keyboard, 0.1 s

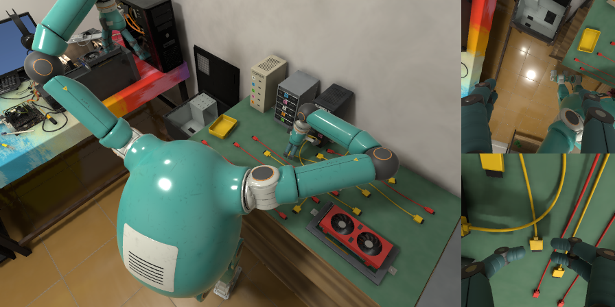R 221 893 703, -11 99 6, -49 0 -87, 35, tips 0 -27 130, 12 25 130, -12 25 131. L -401 502 867, 0 100 0, 91 0 -41, 126, tips 0 75 145, 12 -74 147, -12 -74 147. Base. Camera 1722, -3 79 62, 100 4 0

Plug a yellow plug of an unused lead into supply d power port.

R> f4 w1 x1
